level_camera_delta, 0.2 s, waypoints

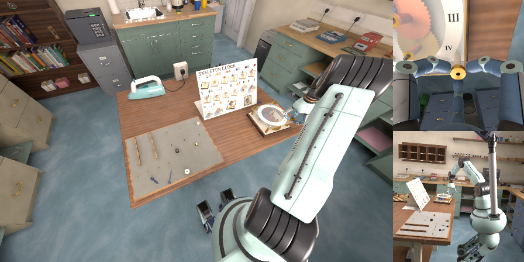R 563 595 500, 1 100 0, 97 -1 -23, 28, tips 0 -22 133, 19 11 133, -19 11 132. Base. Head -24 55. Camera 679, 0 82 57, 100 0 0

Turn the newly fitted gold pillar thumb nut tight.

R500500500499444501499t500500500i500500500m500500501 B500500500 E501500
